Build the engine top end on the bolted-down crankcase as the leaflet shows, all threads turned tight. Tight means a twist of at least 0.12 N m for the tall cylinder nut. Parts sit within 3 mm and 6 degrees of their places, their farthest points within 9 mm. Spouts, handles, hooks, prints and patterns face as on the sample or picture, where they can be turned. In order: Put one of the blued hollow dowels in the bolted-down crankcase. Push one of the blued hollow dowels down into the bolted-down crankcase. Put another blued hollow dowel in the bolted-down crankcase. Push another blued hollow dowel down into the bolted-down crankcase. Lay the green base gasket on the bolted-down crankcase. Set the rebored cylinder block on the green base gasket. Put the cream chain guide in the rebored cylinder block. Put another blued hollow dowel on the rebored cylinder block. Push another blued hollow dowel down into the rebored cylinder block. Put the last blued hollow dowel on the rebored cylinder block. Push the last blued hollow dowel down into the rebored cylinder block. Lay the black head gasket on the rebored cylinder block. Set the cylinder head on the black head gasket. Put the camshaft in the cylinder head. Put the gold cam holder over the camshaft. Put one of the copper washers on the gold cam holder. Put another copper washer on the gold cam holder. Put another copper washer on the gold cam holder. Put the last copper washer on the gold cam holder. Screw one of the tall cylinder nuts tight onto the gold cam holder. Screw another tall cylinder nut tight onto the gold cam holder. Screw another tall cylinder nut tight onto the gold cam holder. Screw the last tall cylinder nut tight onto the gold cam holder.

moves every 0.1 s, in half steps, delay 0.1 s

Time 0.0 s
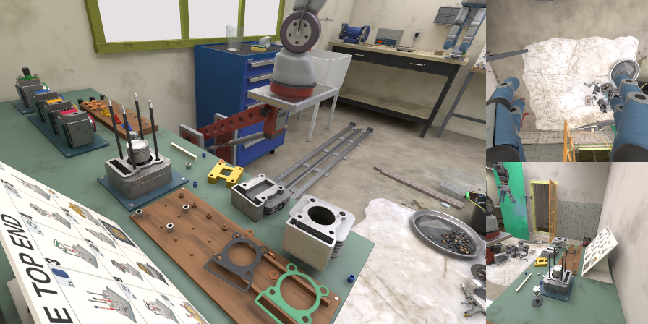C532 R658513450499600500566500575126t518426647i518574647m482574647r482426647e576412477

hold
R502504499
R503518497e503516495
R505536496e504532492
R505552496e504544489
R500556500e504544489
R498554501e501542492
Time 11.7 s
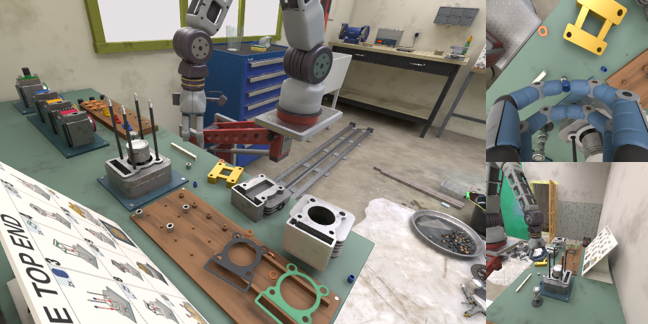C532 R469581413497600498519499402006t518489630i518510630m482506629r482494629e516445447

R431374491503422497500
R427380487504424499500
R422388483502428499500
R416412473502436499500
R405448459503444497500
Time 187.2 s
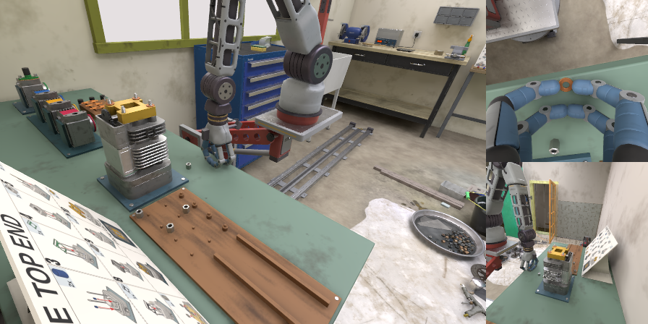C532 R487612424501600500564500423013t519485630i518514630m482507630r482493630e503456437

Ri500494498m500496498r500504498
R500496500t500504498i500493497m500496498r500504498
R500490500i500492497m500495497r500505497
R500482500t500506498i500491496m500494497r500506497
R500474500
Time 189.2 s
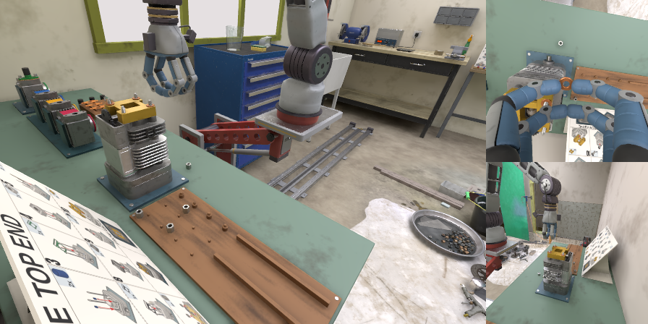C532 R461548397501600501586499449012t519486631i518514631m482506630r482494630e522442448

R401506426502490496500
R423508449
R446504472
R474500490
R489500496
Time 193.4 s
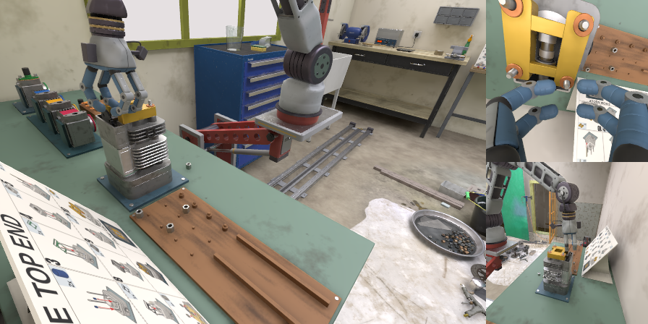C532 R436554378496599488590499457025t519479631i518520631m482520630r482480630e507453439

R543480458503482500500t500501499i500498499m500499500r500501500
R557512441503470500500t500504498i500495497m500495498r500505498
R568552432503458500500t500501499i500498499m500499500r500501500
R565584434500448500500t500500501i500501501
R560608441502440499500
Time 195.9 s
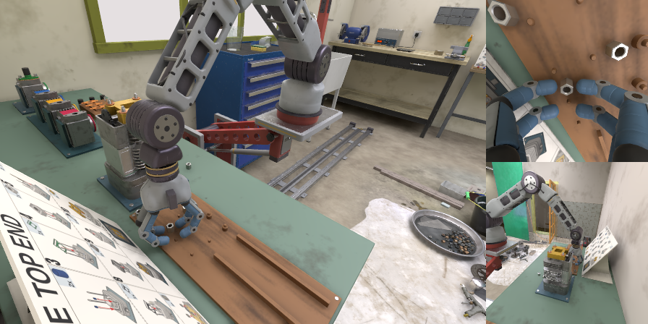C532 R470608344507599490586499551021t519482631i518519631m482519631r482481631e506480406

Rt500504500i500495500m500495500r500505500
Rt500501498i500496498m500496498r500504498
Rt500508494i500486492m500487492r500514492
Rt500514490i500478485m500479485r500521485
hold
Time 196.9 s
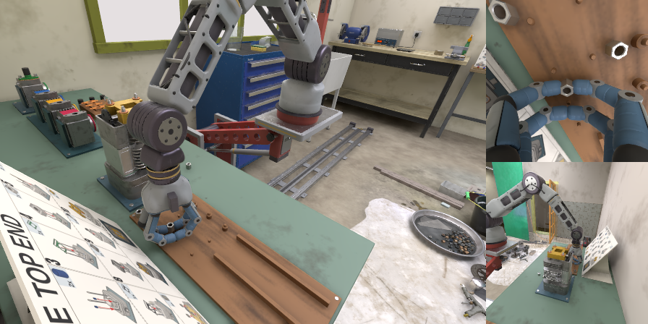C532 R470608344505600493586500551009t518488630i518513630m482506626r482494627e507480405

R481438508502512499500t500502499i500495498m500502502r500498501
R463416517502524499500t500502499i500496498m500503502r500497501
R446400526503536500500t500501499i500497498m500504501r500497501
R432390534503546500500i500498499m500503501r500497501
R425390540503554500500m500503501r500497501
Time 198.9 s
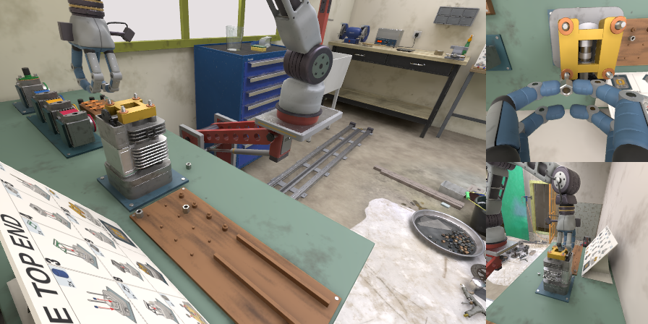C532 R422547390494600493576500435012t518486631i518514630m482511629r482489629e502454442

R500502500502500499500t500503499i499496498m500498499r500502499
R500508500503500497500i499495498
R499516498503500497500t500504499i499495498m500497499r500503499
R499520498503500497500i499495498
R500520500503500497500t500503499i499496498m500499500r500501500
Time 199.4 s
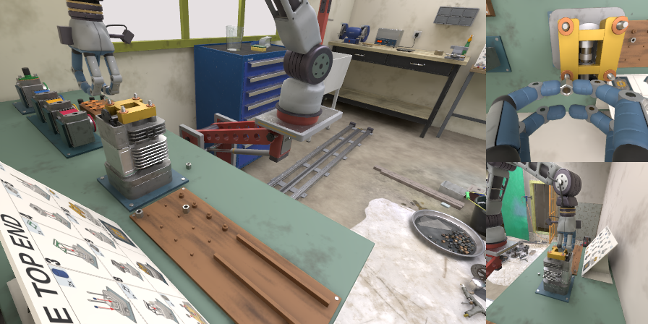C532 R422548390496600495576500435011t518486631i518514630m482510629r482490629e501456441

R502518499t500502499i499496499m500501501r500499501
R500514500i499497499m500502501r500498501
R500510500t500501499i499497499
R500508500i499498499m500502501r500498501
Ri499498499
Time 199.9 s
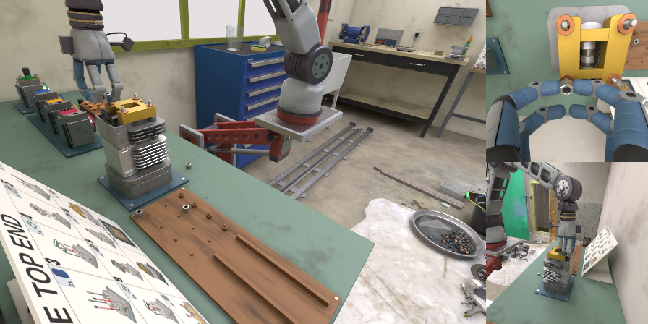C532 R422552390497600496576500435011t518486631i518514631m482510629r482490629e499457440

R500502500i499498499
Rm500501500
Rr500499500
hold
R500502500500506500500i499498499
R498502501500516500500t500503499i499497498m500499499r500501499
R495502504500536500500i499496498m500498499r500502499
R493500508500560500500t500504499m500497499r500503499
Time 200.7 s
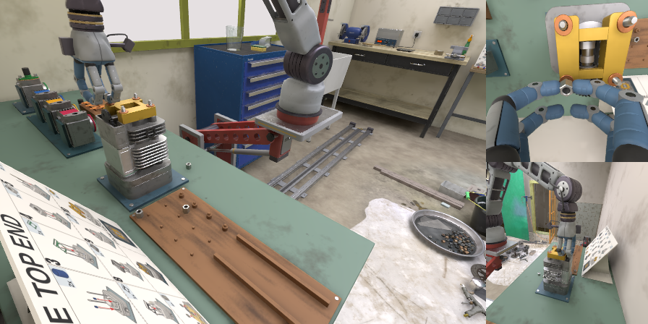C532 R422553390497600496573500431011t518486631i518513630m482512630r482488630e499457440

R495500509500578500500t500504498i499495498m500497499r500503499
R496502511500584500500i499495498
R496502511500572500500t500502499i499496499m500501500r500501500
R498502507500552500500i499497499r500499500
R501498504500530503500t500501500i499498500m500501501
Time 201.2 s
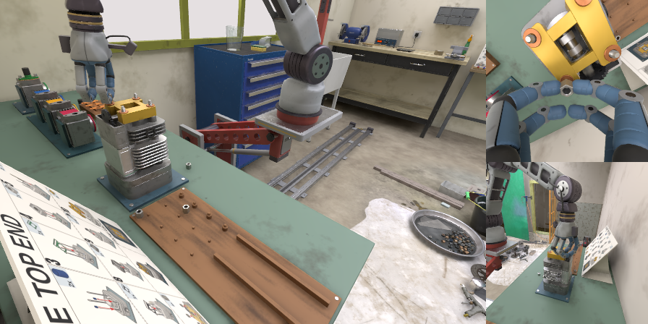C532 R421553392495600499526500404011t518487630i518513630m482508629r482491629e499457440

R504496502499514506500t500501500i500499500m500499500r500499500
R511494501499504506500t500499500i500501500m500499500
R518498501m500500499r500499500
R519500505t500499499i500501499m500502500
R510500512t500498499i500502499m500504500r500497500
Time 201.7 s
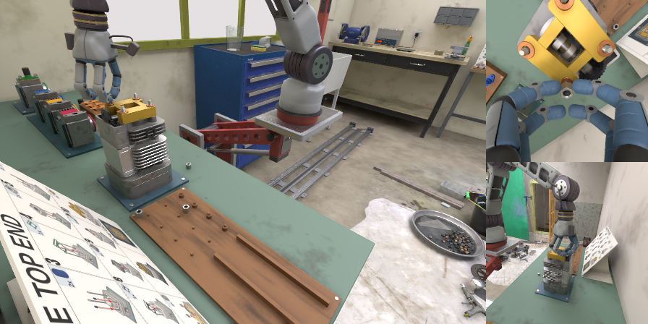C532 R423552393492600500507500400013t518485631i518514631m482509629r482490629e502455441

R487498513i500503500m500506501r500494501
R458500506t500498500i500502500m500506501
R451502491r500496501
R468502477r500498501
R507500474
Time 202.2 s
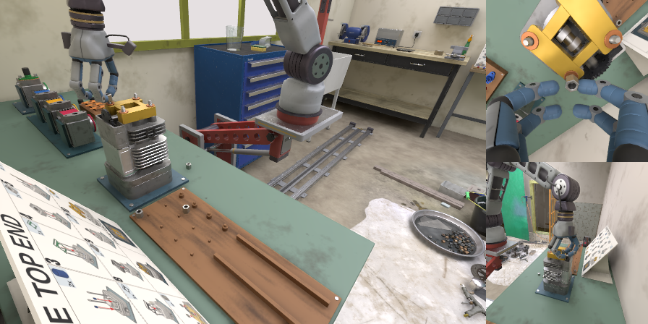C532 R418552394493600500507500400020t518483630i518519631m482516630r482485630e499457441

R543500486
R549498507
R532500523
R493502526t501502499
R457500514r500499500
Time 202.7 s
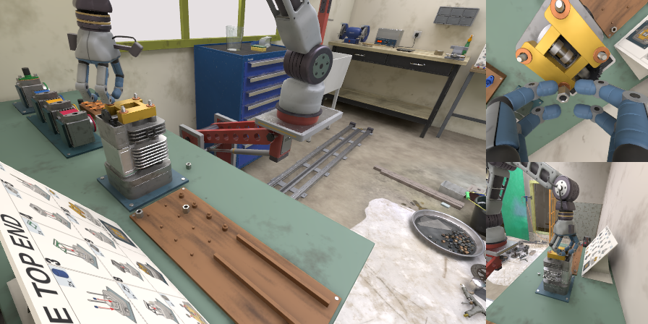C532 R424552393492600500508500400019t518482631i518517630m482516630r482484630e503454441

R450502492
R470500478
R508500475
R543500486m500501501
R549500507
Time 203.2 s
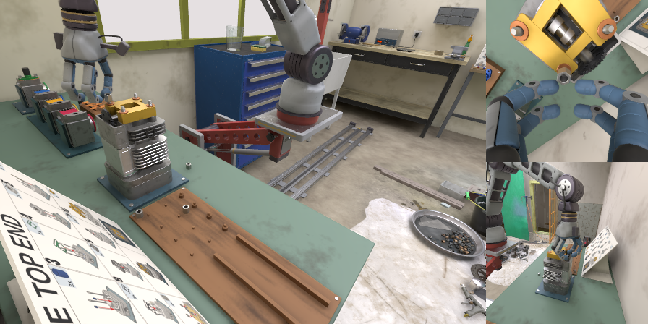C532 R418552391493600500507500400018t519483630i518517630m482516630r482483630e498458440

R532502520
R493500526t499502500
R457500514
R451500493
R468502477
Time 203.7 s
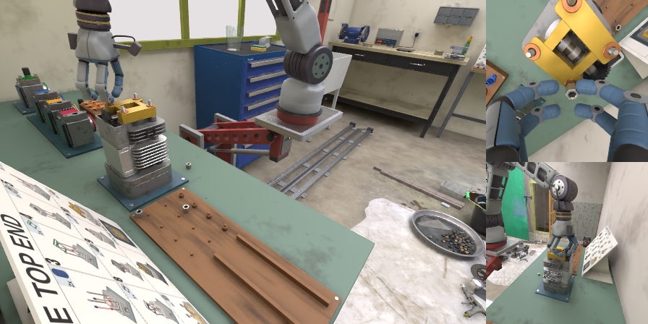C532 R421552394492600500507500400020t518483631i518520631m482517631r482483630e501455442

R507500474t500499500
R543500486
R550498508
R532502523t501503498
R493502526
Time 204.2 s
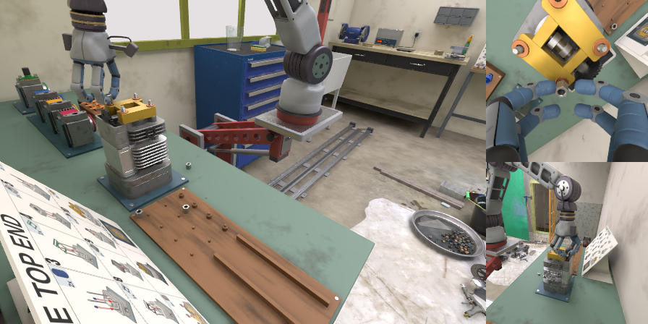C532 R423552391492600500508500400020t518481631i518517630m482517631r482483630e502455441

R457500514t500501500
R451500493
R468500477
R507500474i500497499
R543502486i500499500
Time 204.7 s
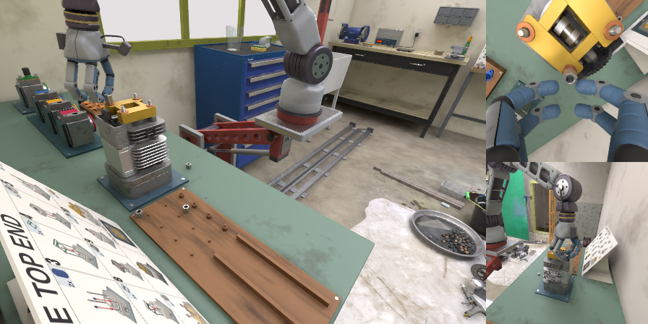C532 R417552393493600500507500400019t518483631i518518631m482517631r482483630e498458440

R549500507
R532500523
R493500526t500502499
R457500514
R450502492
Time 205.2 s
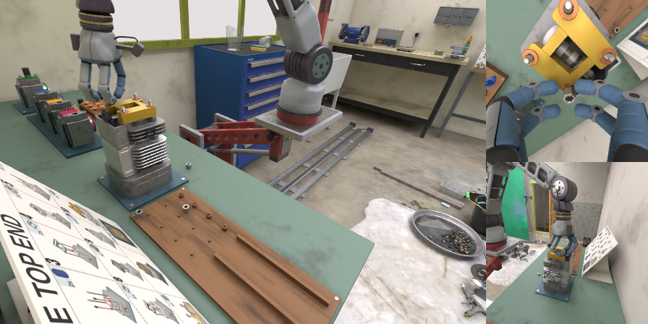C532 R424552394492600500508500400018t518483631i518517630m482517631r482483630e502454442

R468502477
R507500474
R543500486
R550498508
R533502522
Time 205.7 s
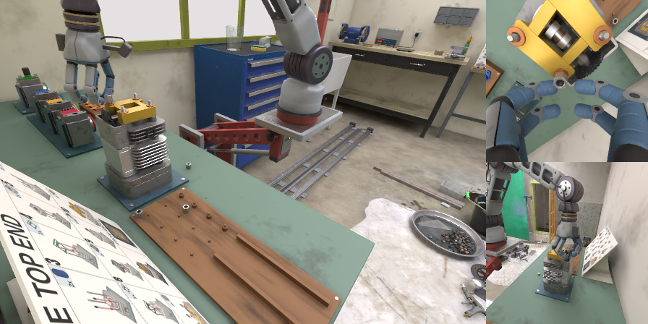C532 R420552391492600500508501400020t518481632i518517631m482517631r482483630e499457440

R495500525
R457500514
R451500493
R468502477
R507500474
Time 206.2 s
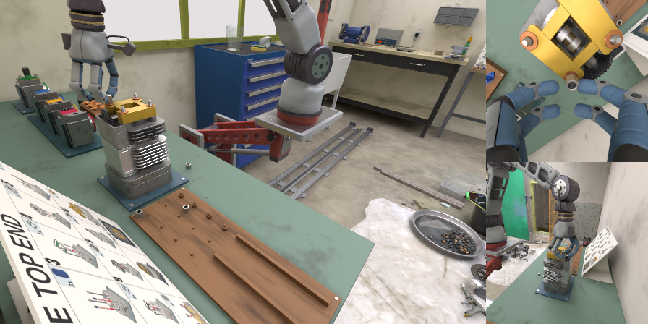C532 R418553394493600500507500400020t518483631i518519631m482517631r482483630e499457441

R543502486
R550498508
R532502523
R493500526
R457500514
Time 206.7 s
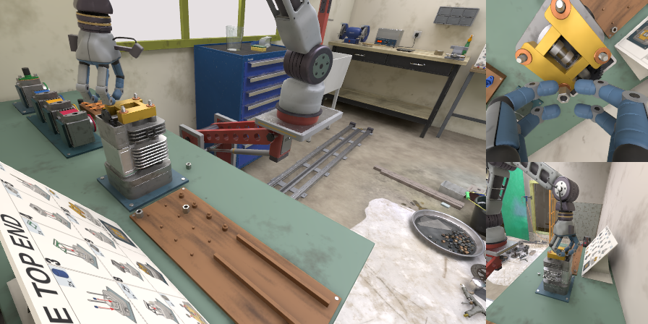C532 R424553393492600500508500400018t518483631i518517631m482517631r482483630e502454441

R451500493
R468502477
R507502474i500497499
R543500486i500499500
R549498507
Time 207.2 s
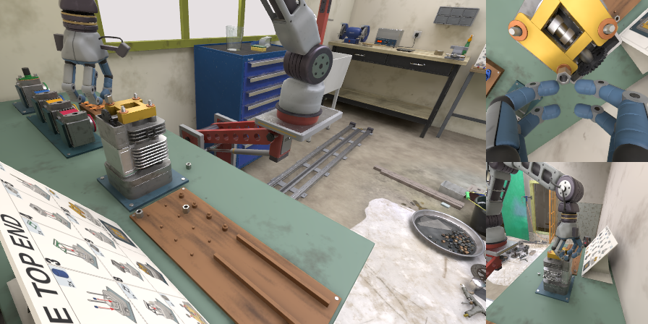C532 R418553391493600500507500400018t518483631i518517631m482517631r482483630e498459439

R533500522
R493502526
R457500514
R449502500
R466500499i500497499
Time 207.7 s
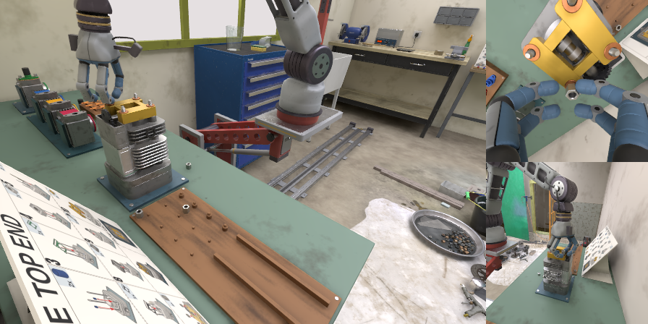C532 R421553394492600500507500400020t518483631i518520632m482517631r482483630e501456442

hold
hold
hold
R501500486
R507502474
R530502476
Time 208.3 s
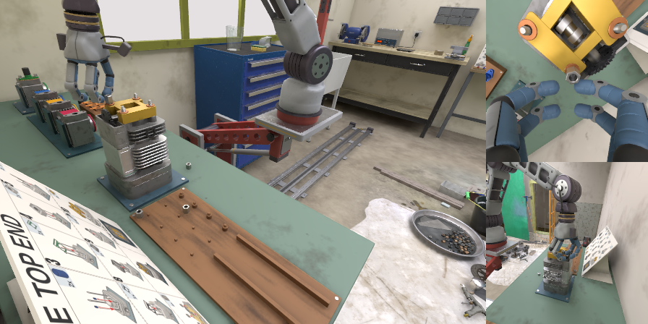C532 R417553394492600500507500400017t518483631i518517631m482517631r482483630e498458441

R550500495
R544498516
R516500526
R474500521
R450500505
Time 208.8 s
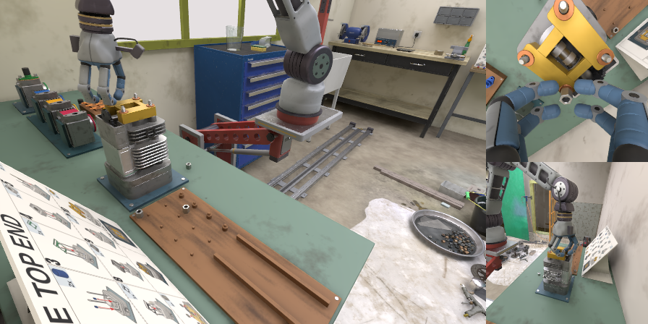C532 R424553394492600500508500400018t518483631i518517631m482517631r482483630e502454442

R456502484
R484502474
R528500477
R550500495
R544498516
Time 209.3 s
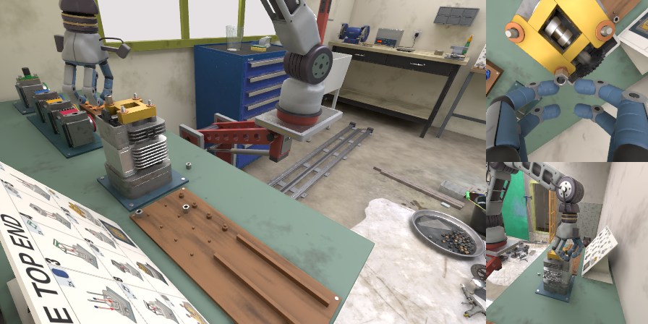C532 R418553391492600500507500400018t518483631i518517631m482517631r482483630e498458439

R515500524
R472500523
R450500505
R456502484
R487502474
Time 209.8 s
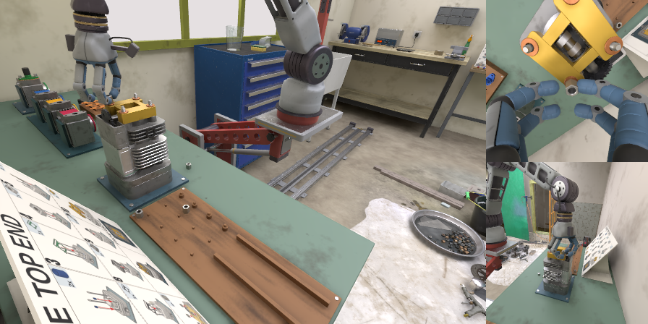C532 R420553394492600500507500400020t518483631i518520632m482517631r482483630e499457441

R526502479
R550500495
R544500516
R517500525
R472500523
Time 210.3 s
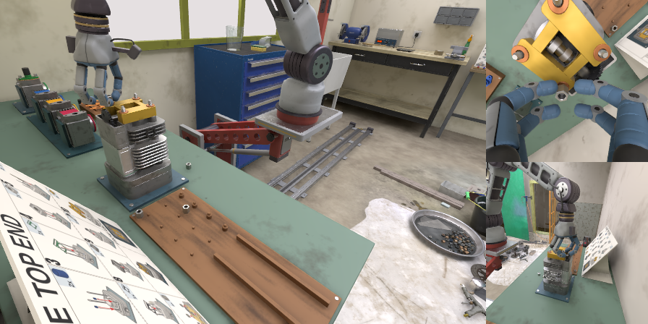C532 R424553392492600500508500400018t518482631i518517631m482517631r482483630e502455441

R450500505
R456502484
R487500474
R526500479
R550500495
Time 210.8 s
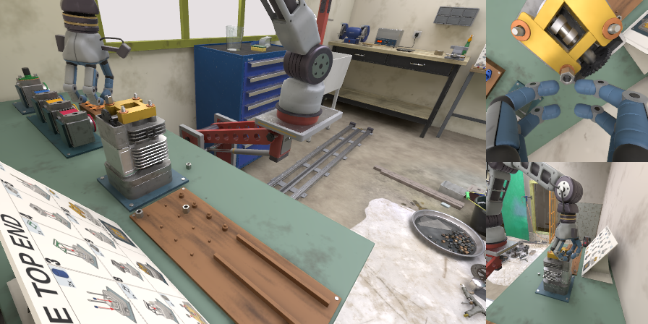C532 R417553392493600500507500400018t518483631i518517631m482517631r482483630e497459440

R544500516
R516500526
R472500523
R450500505
R458502483
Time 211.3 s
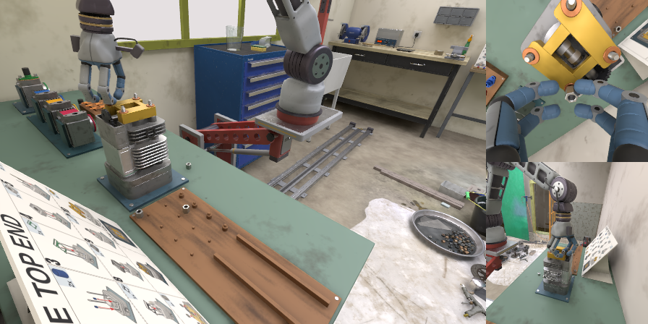C532 R423553395492600500508500400019t518483631i518518631m482517631r482483630e501455442

R486502473
R526500479
R549500497
R544500516
R515500524
